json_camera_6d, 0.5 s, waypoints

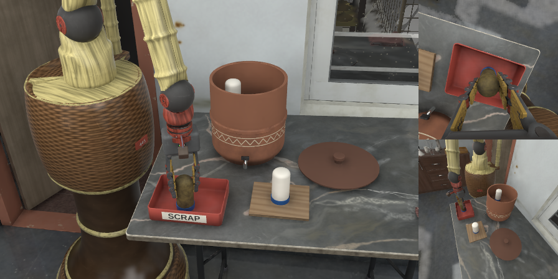R -68 125 1301, 3 83 55, -98 13 -14, 46. Camera 890, -4 -84 -55
{"arm": {"position": [-0.068, 0.125, 1.301], "rotation": [0.185, 0.540, -0.821, -0.982, 0.128, -0.137], "gripper": 0.046}}

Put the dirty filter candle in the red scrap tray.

{"arm": {"position": [-0.067, 0.126, 1.301], "rotation": [0.185, 0.540, -0.821, -0.982, 0.128, -0.137], "gripper": 0.066}}
